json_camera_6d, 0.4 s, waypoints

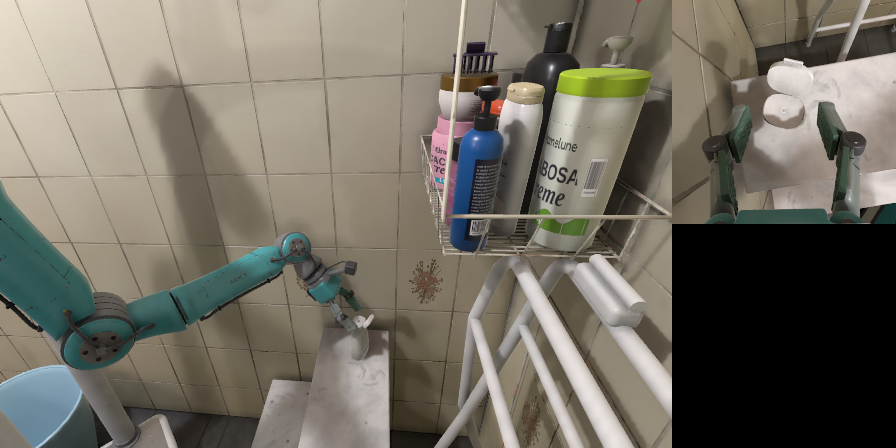R 45 229 876, 64 73 23, -26 48 -84, 60. Camera 1259, -6 -87 -49
{"arm": {"position": [0.045, 0.229, 0.876], "rotation": [0.724, -0.475, -0.500, -0.260, 0.484, -0.835], "gripper": 0.060}}

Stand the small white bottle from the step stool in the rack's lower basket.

{"arm": {"position": [0.051, 0.239, 0.881], "rotation": [0.724, -0.476, -0.500, -0.258, 0.486, -0.835], "gripper": 0.060}}
